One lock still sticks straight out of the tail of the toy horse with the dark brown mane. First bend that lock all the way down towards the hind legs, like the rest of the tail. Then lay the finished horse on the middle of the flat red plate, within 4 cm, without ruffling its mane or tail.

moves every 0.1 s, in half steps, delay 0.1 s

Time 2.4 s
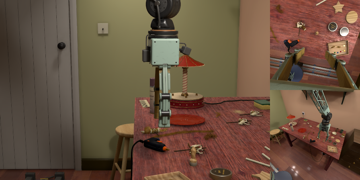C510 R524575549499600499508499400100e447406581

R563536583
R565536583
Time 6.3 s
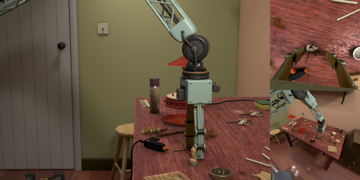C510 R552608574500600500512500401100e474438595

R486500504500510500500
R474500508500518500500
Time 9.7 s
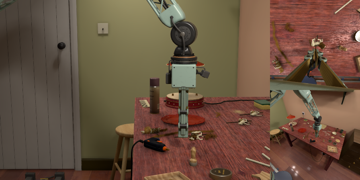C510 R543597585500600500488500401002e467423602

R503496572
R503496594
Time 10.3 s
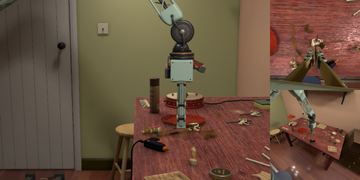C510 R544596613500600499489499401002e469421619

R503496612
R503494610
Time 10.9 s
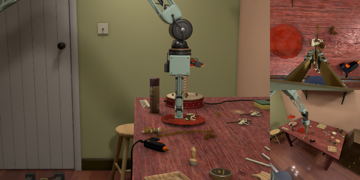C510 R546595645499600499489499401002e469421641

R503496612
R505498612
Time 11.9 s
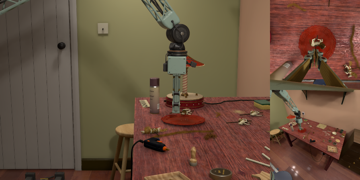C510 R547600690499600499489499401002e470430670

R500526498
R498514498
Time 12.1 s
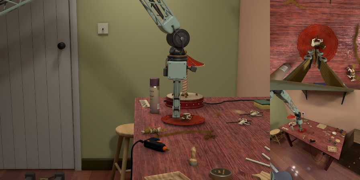C510 R547606690499600500489500401002e471434670

R500508500
R500504500
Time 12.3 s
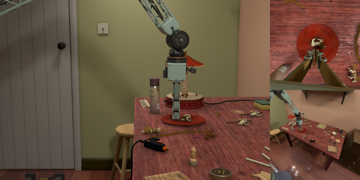C510 R547607690499600500489500401002e472434670

hold
hold
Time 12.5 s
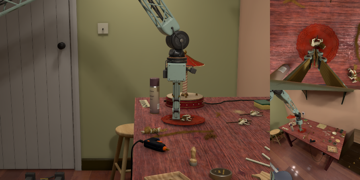C510 R547608690500600500489500401002e472435670

R500500500500500500516
hold
hold
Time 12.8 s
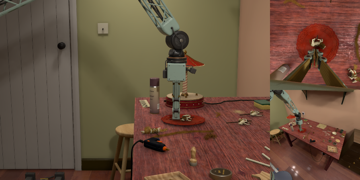C510 R547608690500600500489500401002e472434670

hold
hold
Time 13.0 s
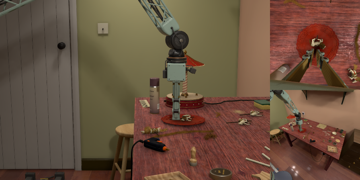C510 R547608690500600500489500401020e472434670

hold
R500496500
R500488500
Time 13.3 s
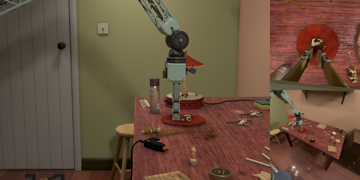C510 R547608690500600500489500401022e472434670

R500474500
R500458500
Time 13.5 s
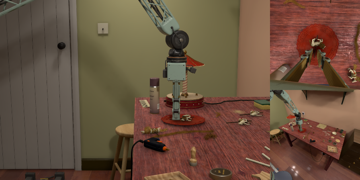C510 R547607690500600500489500401022e471434670

R500440500500500500540
R500424500500500500540
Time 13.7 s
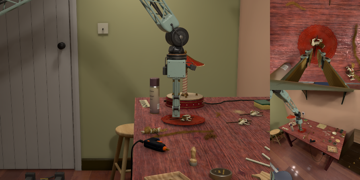C510 R547603690500600500489500401022e470431669

R500422500500500502540
R500432500500500502540
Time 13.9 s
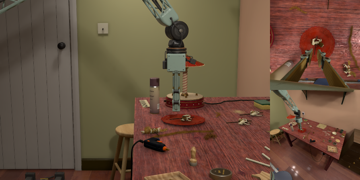C510 R547595690501600500489500401026e467426669

R500450500500500502540
R500466500500500502532
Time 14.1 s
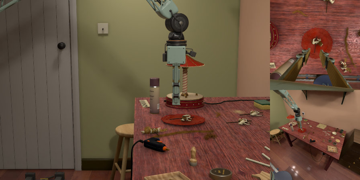C510 R547588690500600500489500401054e464421668

R502484500
R502496500
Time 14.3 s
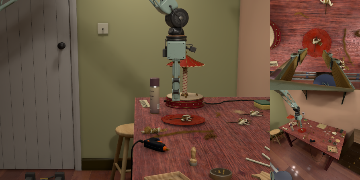C510 R547583690500600500489501401082e463419667

hold
hold
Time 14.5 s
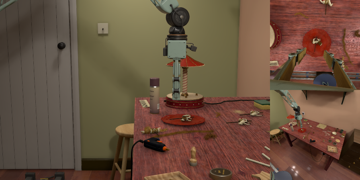C510 R547583690500600500489500401085e463419667

hold
hold
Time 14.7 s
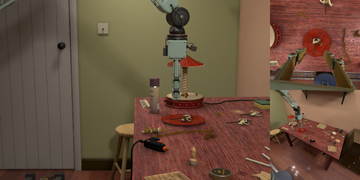C510 R547583690500600500489500401085e463419667

hold
hold
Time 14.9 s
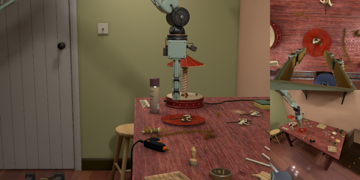C510 R547583690500600500489500401086e463419667

hold
hold
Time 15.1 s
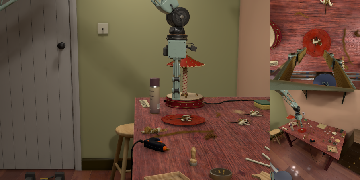C510 R547583690500600500489500401085e463419667

hold
hold
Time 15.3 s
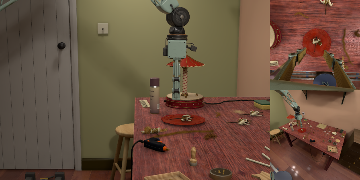C510 R547583690500600500489500401085e463419667

done
